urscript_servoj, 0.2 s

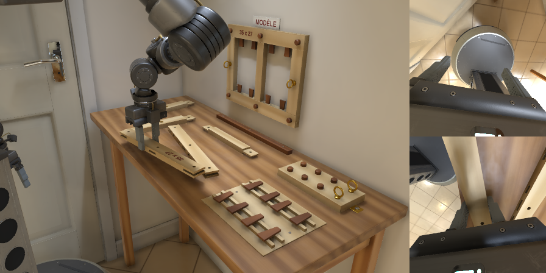R joints -2 53 -43 120 -71 -54 60, 207 -338 844, 0 0 -100, 90 -44 0, 40. L joints -30 -4 -3 78 -4 -42 3, 140 172 639, 11 -15 -98, 0 -99 15, 110. Torso joints 929. Base. Camera -589 -812 1270, 86 32 -41, 35 -94 0
servoj([-0.0355, 0.9202, -0.7428, 2.0894, -1.2425, -0.9372, 1.0542]) # right
rq_move(163) # right
servoj([-0.5252, -0.0756, -0.0487, 1.3620, -0.0755, -0.7282, 0.0583]) # left
rq_move(0) # left
set_torso([0.929])
set_base([0.000, 0.000, 0.0000])

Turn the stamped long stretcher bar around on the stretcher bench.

servoj([-0.0578, 0.8891, -0.7314, 2.0378, -1.1847, -0.9524, 1.1451]) # right
rq_move(255) # right
servoj([-0.5243, -0.0755, -0.0486, 1.3594, -0.0755, -0.7260, 0.0582]) # left
set_base([0.000, 0.000, 0.0001])
